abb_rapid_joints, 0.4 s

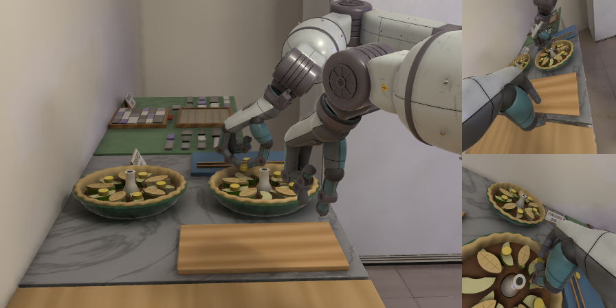R joints 138 55 -107 123 56 -83 96, 715 -229 63, -1 0 -100, 91 -42 -1, 4, tips 24 39 134, 27 73 136, 9 55 84. L joints 146 65 -105 122 104 -52 -7, 637 180 146, 0 0 -100, -49 87 0, 14, tips 21 -34 153, 23 -83 155, 8 -54 93. Torso joints 291. Camera 825 1078 513, -6 -95 -30, -100 6 0
T_ROB_R: MoveAbsJ [138.3,55.2,-106.5,122.6,55.8,-83.5,95.8], vmax, fine, tool0;
T_ROB_R: g_MoveTo 4.4;
T_ROB_R: Set_thumb [23.9,38.8,133.7];
T_ROB_R: Set_index [26.7,72.7,135.8];
T_ROB_R: Set_middle [8.9,54.6,84.4];
T_ROB_L: MoveAbsJ [146.1,65.4,-104.7,121.5,103.7,-52.2,-7.3], vmax, fine, tool0;
T_ROB_L: g_MoveTo 13.9;
T_ROB_L: Set_thumb [21.1,-34.1,153.1];
T_ROB_L: Set_index [22.7,-82.8,155.1];
T_ROB_L: Set_middle [8.5,-54.0,92.9];
Set_torso [290.9];

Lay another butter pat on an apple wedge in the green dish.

T_ROB_R: MoveAbsJ [136.6,55.1,-106.9,122.2,54.1,-82.5,96.3], vmax, fine, tool0;
T_ROB_R: g_MoveTo 0.0;
T_ROB_R: Set_thumb [24.1,42.2,132.5];
T_ROB_R: Set_index [26.8,69.6,134.4];
T_ROB_R: Set_middle [8.9,54.6,84.3];
T_ROB_L: g_MoveTo 14.2;
T_ROB_L: Set_thumb [20.9,-34.2,153.2];
T_ROB_L: Set_index [22.5,-82.6,155.0];
T_ROB_L: Set_middle [8.4,-54.1,93.1];
